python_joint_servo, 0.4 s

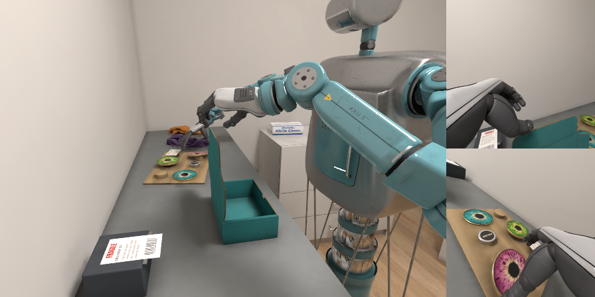R joints 34 84 -47 78 126 -35 -34, 469 -532 56, 6 26 -96, 99 8 8, 96, tips 15 -20 119, 21 114 119, 4 114 121. L joints 65 45 -46 125 49 -55 75, 507 59 314, 19 -72 -67, -94 8 -34, 31, tips 15 -24 124, 21 -70 125, 4 -70 125. Torso joints 321. Base. Camera 645 626 443, -24 -92 -32, -96 26 -3
right.servo_j([0.586, 1.468, -0.828, 1.356, 2.207, -0.612, -0.586])
right.gripper.move(0.096)
right.move_thumb(0.015, -0.020, 0.119)
right.move_index(0.021, 0.114, 0.119)
right.move_middle(0.004, 0.114, 0.121)
left.servo_j([1.134, 0.784, -0.798, 2.186, 0.856, -0.965, 1.311])
left.gripper.move(0.031)
left.move_thumb(0.015, -0.024, 0.124)
left.move_index(0.021, -0.070, 0.125)
left.move_middle(0.004, -0.070, 0.125)
torso.move(0.321)
base.move(0.000, 0.000, 0.000)

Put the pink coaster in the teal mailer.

right.servo_j([0.546, 1.405, -0.829, 1.286, 2.230, -0.585, -0.659])
left.gripper.move(0.032)
left.move_index(0.021, -0.071, 0.125)
